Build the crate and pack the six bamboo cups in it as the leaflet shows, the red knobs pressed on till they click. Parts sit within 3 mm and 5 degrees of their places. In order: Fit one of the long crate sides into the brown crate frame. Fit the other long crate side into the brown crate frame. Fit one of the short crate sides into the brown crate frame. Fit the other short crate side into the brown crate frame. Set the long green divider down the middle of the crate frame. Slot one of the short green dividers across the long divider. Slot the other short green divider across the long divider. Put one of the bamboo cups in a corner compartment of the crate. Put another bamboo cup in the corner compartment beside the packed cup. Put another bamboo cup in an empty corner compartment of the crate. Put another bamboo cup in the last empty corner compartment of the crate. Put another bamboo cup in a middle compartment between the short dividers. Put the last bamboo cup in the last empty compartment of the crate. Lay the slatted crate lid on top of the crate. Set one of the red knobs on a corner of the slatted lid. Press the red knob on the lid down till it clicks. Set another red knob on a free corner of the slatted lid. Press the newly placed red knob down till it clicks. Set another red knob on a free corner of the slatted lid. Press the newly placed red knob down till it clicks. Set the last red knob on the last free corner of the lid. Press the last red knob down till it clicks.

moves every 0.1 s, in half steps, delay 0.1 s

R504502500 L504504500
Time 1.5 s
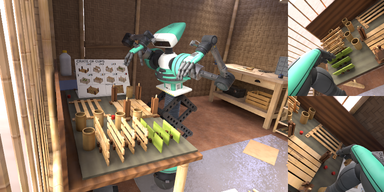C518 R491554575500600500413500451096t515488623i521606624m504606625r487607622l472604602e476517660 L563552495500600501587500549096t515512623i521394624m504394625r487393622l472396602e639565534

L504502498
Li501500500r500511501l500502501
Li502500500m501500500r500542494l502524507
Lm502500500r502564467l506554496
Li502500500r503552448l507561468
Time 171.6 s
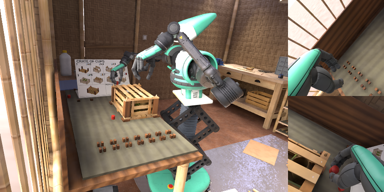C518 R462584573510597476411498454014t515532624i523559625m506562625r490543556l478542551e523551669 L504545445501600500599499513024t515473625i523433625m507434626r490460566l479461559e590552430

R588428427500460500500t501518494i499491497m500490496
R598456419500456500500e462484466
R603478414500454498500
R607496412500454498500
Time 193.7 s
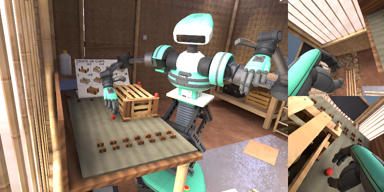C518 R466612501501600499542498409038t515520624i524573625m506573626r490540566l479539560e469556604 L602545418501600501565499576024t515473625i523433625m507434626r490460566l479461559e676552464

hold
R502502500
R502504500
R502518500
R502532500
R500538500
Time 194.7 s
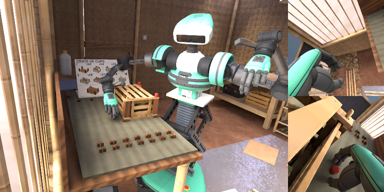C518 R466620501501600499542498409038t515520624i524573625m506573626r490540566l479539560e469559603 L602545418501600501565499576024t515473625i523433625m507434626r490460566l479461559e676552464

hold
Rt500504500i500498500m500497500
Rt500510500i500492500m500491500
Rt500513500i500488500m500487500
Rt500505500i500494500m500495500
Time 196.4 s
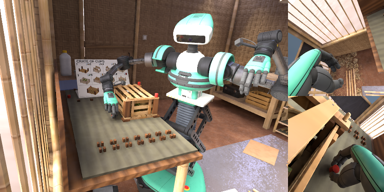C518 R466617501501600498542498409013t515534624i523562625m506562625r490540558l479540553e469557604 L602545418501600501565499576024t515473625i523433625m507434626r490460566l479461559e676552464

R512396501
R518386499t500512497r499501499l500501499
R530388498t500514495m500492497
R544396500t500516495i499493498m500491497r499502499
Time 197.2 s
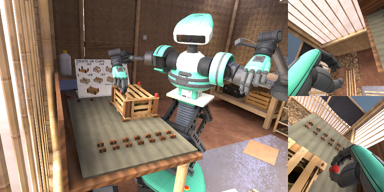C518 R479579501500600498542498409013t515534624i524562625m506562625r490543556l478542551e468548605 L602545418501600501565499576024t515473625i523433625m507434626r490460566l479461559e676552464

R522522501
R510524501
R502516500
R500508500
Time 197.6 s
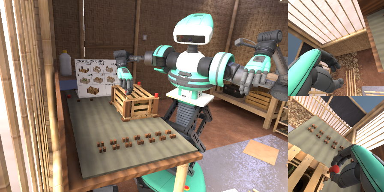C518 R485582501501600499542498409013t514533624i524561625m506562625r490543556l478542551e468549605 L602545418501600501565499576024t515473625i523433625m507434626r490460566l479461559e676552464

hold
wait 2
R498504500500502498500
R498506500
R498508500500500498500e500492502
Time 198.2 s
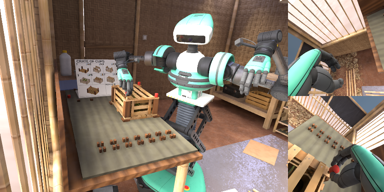C518 R485583501501600499542498409013t514533624i524561625m506562625r490543556l478542551e468549605 L602545418501600501565499576024t515473625i523433625m507434626r490460566l479461559e676552464

R498510500500498498500
R500510500
R502514500500500498500
R500514500
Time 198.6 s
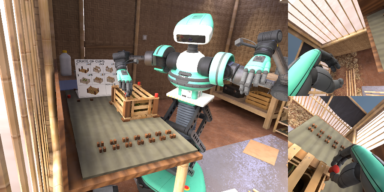C518 R485584501503600499542498409013t514533624i524561625m506562625r490543556l478542551e468548605 L602545418501600501565499576024t515473625i523433625m507434626r490460566l479461559e676552464

R500514500
R500514500
R500514500
R500510500
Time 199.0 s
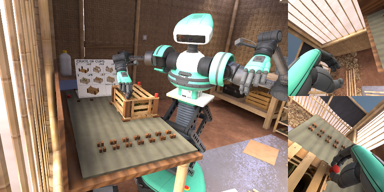C518 R485587501503600498542497409013t514533624i524561625m506562625r490543556l478542551e468549605 L602545418501600501565499576024t515473625i523433625m507434626r490460566l479461559e676552464

hold
hold
Rt501508498i499497499m500496498
R500500500t500502500i500499500m500499500
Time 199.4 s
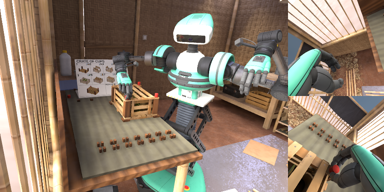C518 R485588501503600498542497409013t514533624i524561625m506562625r490543556l478542551e468549606 L602545418501600501565499576024t515473625i523433625m507434626r490460566l479461559e676552464

Rt500499500i500501500m500501500
Rt500499500i500501500m500501500
Rt500498500i500502500m500502500
R500498502t500498500i500503500m500503500
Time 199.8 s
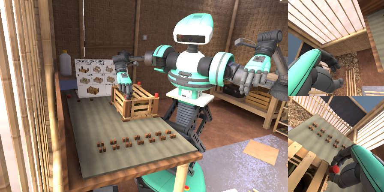C518 R485587501503600498542497409017t514531624i524562625m506563625r490543556l478542551e468549605 L602545418501600501565499576024t515473625i523433625m507434626r490460566l479461559e676552464

R500490502t500494500i500506500m500506500r500499502l500499501
R500480500r501497503l501498505
R502472494t501496500r500498506l500499504
R505472486500500502500t501498500r500499504l501498504
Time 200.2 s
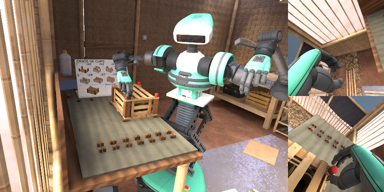C518 R485585501503600498542497409027t514527624i524568625m506569625r490541558l478540552e468549605 L602545418501600501565499576024t515473625i523433625m507434626r490460566l479461559e676552464

R509482473502500504500l500499505
R510496465502500504500r500500502
R508510471502500504500r500500502
R505516484r500500502
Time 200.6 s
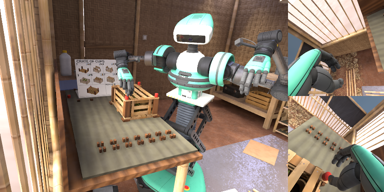C518 R486581496501600499542499409030t515525624i524569625m506570625r490540562l478539558e466549599 L602545418501600501565499576024t515473625i523433625m507434626r490460566l479461559e676552464

R502520496r500500502l501500501
R500520500r500500502
R500528502r500500502
R498534502t500498501
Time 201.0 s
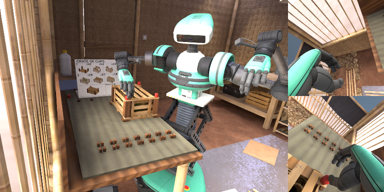C518 R487583494500600499542500409029t515526624i524569625m506570625r490540565l479539560e466549597 L602544419501600501565499576024t515473625i523433625m507434626r490460566l479461559e676552464

R498534502
hold
Rt500497502
hold
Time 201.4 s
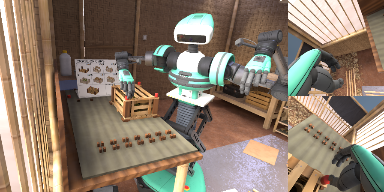C518 R487583494499600500542500409029t515526623i524569625m506570625r490540566l479539560e466550597 L602545419500600501565499576024t515473625i523433625m507434626r490460566l479461559e676552464

R498530500
R498514500
R498496500t501496502
R494482502498502498500t501496501
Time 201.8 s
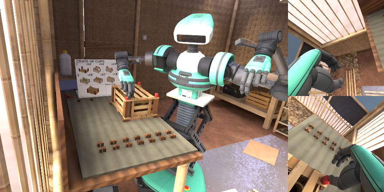C518 R487583494499600501542501409029t515525625i524569625m506570625r490540566l479539560e466550596 L602545419501600501565499576024t515473625i523433625m507434626r490460566l479461559e676552464

R488470509498506498500
R471472524498520500500t500501499
R448484539498536500500t500502499
R423506556500550500500
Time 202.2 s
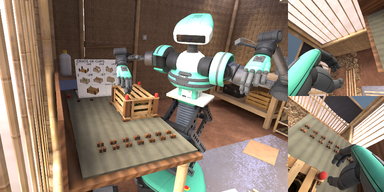C518 R482577497500600500533500405032t515523625i524569625m506570625r490540566l479539560e466548599 L602545418501600501565499576024t515473625i523433625m507434626r490460566l479461559e676552464

R406524569500562498500
R398532574500568500500
R398534574500570500500
R398536574500570500500
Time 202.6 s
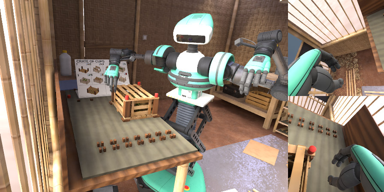C518 R463581511500600500488500401031t515524625i524569625m506570625r490540566l479539560e472545616 L602544418501600501565499576024t515473625i523433625m507434626r490460566l479461559e676552464

R396536574500570502500
R396536576500570502500
R396534576500570500500
R396534574500568500500
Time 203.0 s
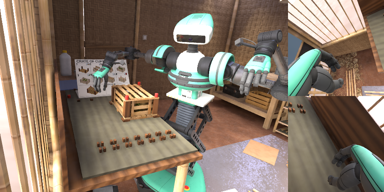C518 R441588526500600499441499419031t515524625i524569625m506570625r490540566l479539560e478542628 L602545418501600501565499576024t515473625i523433625m507434626r490460566l479461559e676552464

R396534574502568502500
R396536574502570502500
R396536574502570502500
R396536572502570502500
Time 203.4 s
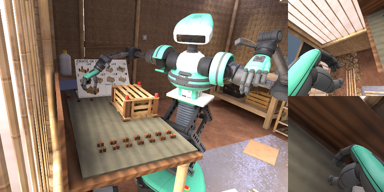C518 R419595542500600499410499457031t515524625i524569625m506570625r490540566l479539560e480542630 L602545418501600501565499576024t515473625i523433625m507434626r490460566l479461559e676552464

R396534572500570502500
R396536572500570500500
R396536572502570500500e471520453
R396534572502570502500
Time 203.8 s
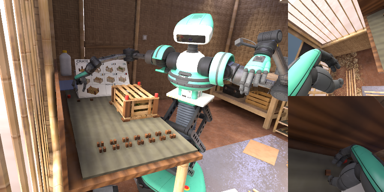C518 R397602558500600499400500506031t515524625i524569625m506570625r490540566l479539560e476545625 L602545418501600501565499576024t515473625i523433625m507434626r490460566l479461559e676552464

R400532568502568502500
R413536559502560500500
R430536546502548502500
R457534526502528502500
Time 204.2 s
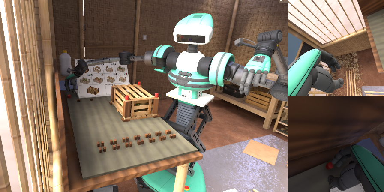C518 R377608572500600501413499550031t515524625i524569625m506570625r490540566l479539560e470550611 L602545418501600501565499576024t515473625i523433625m507434626r490460566l479461559e676552464

R483530511502512502500
R496518500
hold
R502504496500500500500
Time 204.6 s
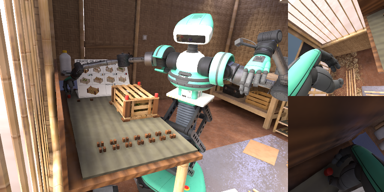C518 R373613574499600501418498558031t515524625i524569625m506570625r490540566l479539560e468553603 L602545418501600501565499576024t515473625i523433625m507434626r490460566l479461559e676552464

hold
Rt500497500i500503501m501502500
R500504500t500496500i500504501m501504500
R500508500i500504500m500503500
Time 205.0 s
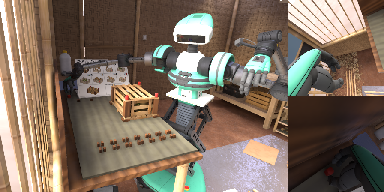C518 R373613574499600501418498558033t515523625i524570626m506571625r490540566l479539560e468553603 L602545418501600501565499576024t515473625i523433625m507434626r490460566l479461559e676552464

R500510500
R500512500
R498518502
R498524502
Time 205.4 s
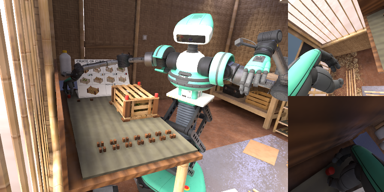C518 R373615574499600501418498558038t515520625i524573625m506573625r490540566l479539560e468554602 L602545418501600501565499576024t515473625i523433625m507434626r490460566l479461559e676552464

R500528500
R500528498
R500520500
R500508500
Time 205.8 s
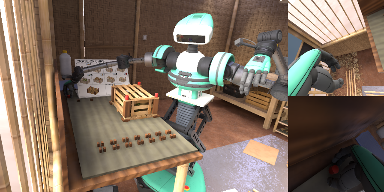C518 R373620574499600501418498558038t515520625i524573625m506573625r490540566l479539560e468556601 L602545418501600501565499576024t515473625i523433625m507434626r490460566l479461559e676552464

hold
hold
Rt500505500i500498500m500497500
Rt500510500i500492500m500491500
Rt500513500i500489500m500488500
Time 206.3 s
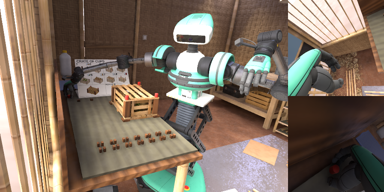C518 R373621574499600501418498558035t515522625i524572625m506572625r490540566l479539560e468556601 L602545418501600501565499576024t515473625i523433625m507434626r490460566l479461559e676552464

Rt500505500i500489500m500494500
Rt500504500i500495500m500494500
Rt500502499i500500499m500498499
Rt501510497i499499499m500496498r500500499l500501498
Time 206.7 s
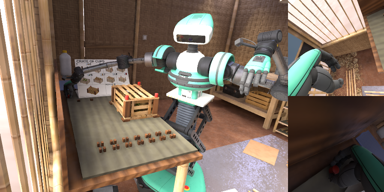C518 R373621574499600501418498558017t515530625i524562626m506562626r490540566l479539560e468556601 L602545418501600501565499576024t515473625i523433625m507434626r490460566l479461559e676552464

Rt501514495i499496498m500495497r500500497l501500497
Rt501514495i499494498m500494497l501500497
Rt500512496i499493498m500493497r500500497l501500497
Rr500500497
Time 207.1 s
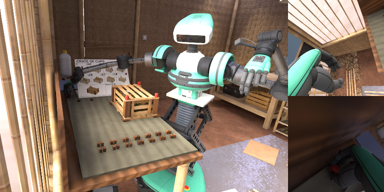C518 R373621574499600501418498558014t516534623i524563625m506562625r490540563l479539557e468556601 L602545418501600501565499576024t515473625i523433625m507434626r490460566l479461559e676552464

Rl500500498
Rr500500497l500500498
R500500500
R500484500r500501497l500501498
R500462500
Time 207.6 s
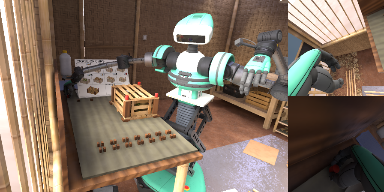C518 R373620574499600501418498558014t516534623i524562625m506562625r490540559l479539554e468556601 L602545418501600501565499576024t515473625i523433625m507434626r490460566l479461559e676552464

R504426500500496500500
R512396497500492500500r500501498l500501498e506460538
R528378496500480500500t500513496m500492497e513450559
R548378493500466498500t500515495i499492498
